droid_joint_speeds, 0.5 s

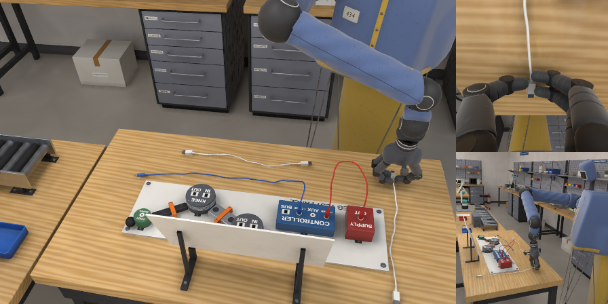R joints 100 -17 -108 102 -68 12 -88, 437 320 20, -12 -6 -99, 44 -90 0, 6, tips 0 -18 158, 15 7 160, -15 15 160. Torso joints 714. Base. Camera 1453 566 1028, -53 -51 -68, -66 75 -5

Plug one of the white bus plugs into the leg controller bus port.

[0.26, 0.26, 0.39, 0.52, -0.03, -0.37, 0.70, 1.00, 0.000, 0.001, 0.000, 0.000, 0.000, 0.001, 0.000, -0.002, 0.000, 0.000, 0.000, 0.000, 0.000]
